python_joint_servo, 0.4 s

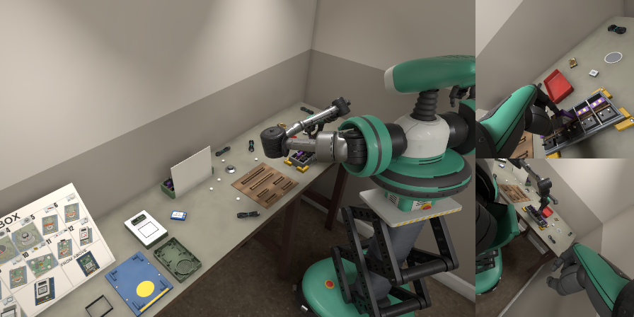R joints 135 122 -71 138 -49 101 166, 211 -331 322, 1 0 -100, 71 71 0, 3, tips 15 34 124, 16 60 125, 6 43 74, -10 40 66, -22 39 60. L joints 74 47 -72 130 39 -112 100, 444 153 115, 1 4 -100, -84 -54 -3, 0, tips 16 -36 124, 16 -57 126, 7 -45 63, -10 -43 56, -22 -42 51. Torso joints 223. Base. Camera -658 815 964, 76 -21 -62, -27 -96 0
right.servo_j([2.352, 2.134, -1.240, 2.413, -0.856, 1.756, 2.896])
right.gripper.move(0.003)
right.move_thumb(0.015, 0.034, 0.124)
right.move_index(0.016, 0.060, 0.125)
right.move_middle(0.006, 0.043, 0.074)
right.move_ring(-0.010, 0.040, 0.066)
right.move_little(-0.022, 0.039, 0.060)
left.servo_j([1.300, 0.824, -1.264, 2.269, 0.680, -1.959, 1.750])
left.gripper.move(0.000)
left.move_thumb(0.016, -0.036, 0.124)
left.move_index(0.016, -0.057, 0.126)
left.move_middle(0.007, -0.045, 0.063)
left.move_ring(-0.010, -0.043, 0.056)
left.move_little(-0.022, -0.042, 0.051)
torso.move(0.223)
base.move(0.000, 0.000, 0.000)

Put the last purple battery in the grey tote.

right.move_thumb(0.015, 0.034, 0.125)
right.move_middle(0.007, 0.043, 0.074)
right.move_little(-0.021, 0.039, 0.060)
left.servo_j([1.281, 0.827, -1.279, 2.265, 0.654, -1.936, 1.755])
left.move_thumb(0.018, -0.049, 0.120)
left.move_index(0.018, -0.044, 0.120)
left.move_middle(0.007, -0.045, 0.062)
